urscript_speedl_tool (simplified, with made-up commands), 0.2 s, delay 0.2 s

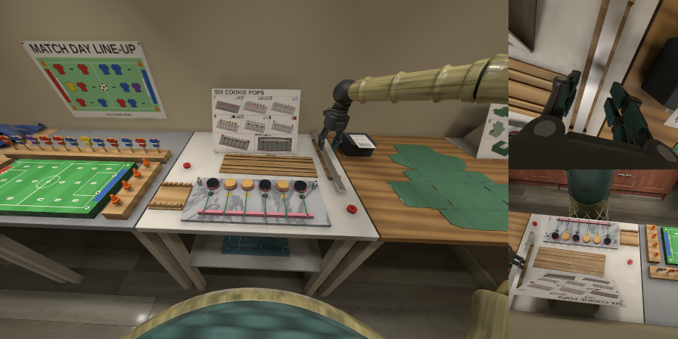R 341 428 669, 0 100 0, 100 0 -3, 53. Camera 503, 0 66 76, 100 0 0

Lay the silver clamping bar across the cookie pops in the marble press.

speedl(in_tool([-0.002, 0.001, 0.064, 0.00, 0.00, 0.00]), a=5)
rq_move(170)
